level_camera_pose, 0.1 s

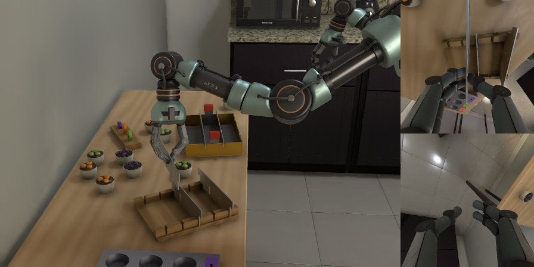R 462 597 1879, -29 96 5, -89 -24 -38, 19, tips 0 -19 146, 12 18 147, -12 17 147. L -90 603 1140, -1 97 -25, 96 8 26, 0, tips 0 7 144, 12 -7 146, -12 -6 146. Base. Camera 756, -1 43 90, 100 2 0
R616649720471596505411476462019t500500500i500500500m500500500 L478651535499597475596508526000t500500500i500500500m500500500 B500500500

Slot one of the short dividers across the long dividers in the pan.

R616649720471596505411476462020i500499500 L478651547495597475599508509000t500473483i500522488m500523487
